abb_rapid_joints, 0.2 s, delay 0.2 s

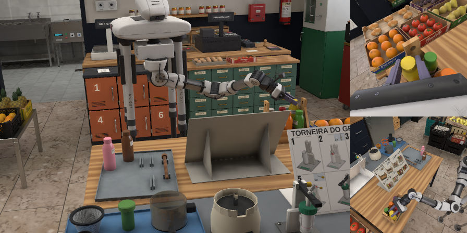R joints -95 69 64 91 154 72 -45, 644 627 182, 40 75 -53, 88 -47 0, 33. Torso joints 599. Base. Camera 2371 -331 776, -93 18 -33, 21 98 -4
MoveAbsJ [-95.2,68.8,64.0,90.5,154.3,72.1,-45.0], vmax, fine, tool0;
g_MoveTo 33.1;
Set_torso [599.4];
Set_base [0.0,0.0,0.0];

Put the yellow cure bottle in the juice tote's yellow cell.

MoveAbsJ [-96.0,65.8,65.7,90.5,156.6,69.9,-45.5], vmax, fine, tool0;
g_MoveTo 0.1;
Set_base [0.1,0.0,0.0];
